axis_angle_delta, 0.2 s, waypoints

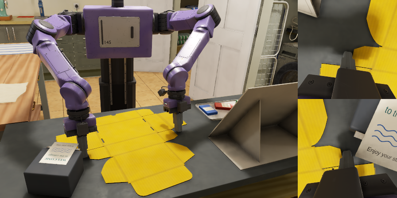R 679 -174 17, 20 4 -98, 26 -96 2, 0. L 580 182 21, 20 7 -98, 26 -96 -2, 0. Base. Camera 1360 -107 521, -89 19 -42, 20 98 3

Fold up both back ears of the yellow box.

right position: -0.1 0.2 -0.4; rotation: -0.32 -0.95 -0.03 0.1
left position: 0.1 -0.2 -0.8; rotation: -0.03 -0.92 -0.40 0.1
base: 0.0 0.0 0.0
